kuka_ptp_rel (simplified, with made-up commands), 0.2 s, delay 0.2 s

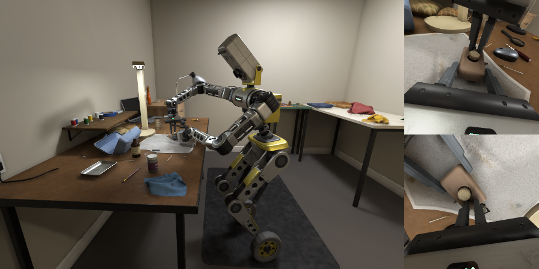R joints 106 46 -123 88 -77 69 -57, 491 -280 50, -1 0 -100, 100 6 -1, 12. L joints 47 4 -77 82 -156 23 25, 463 -218 32, 43 -84 -34, -89 -45 0, 60. Torso joints 296. Base. Camera 550 1095 424, -19 -94 -28, -98 20 0

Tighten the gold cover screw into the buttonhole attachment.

R: PTP_REL {A1 -0.67, A2 -0.56, A3 0.98, A4 -0.64, A5 -0.41, A6 0.62, A7 -24.56}
L: GRIP(44.6)
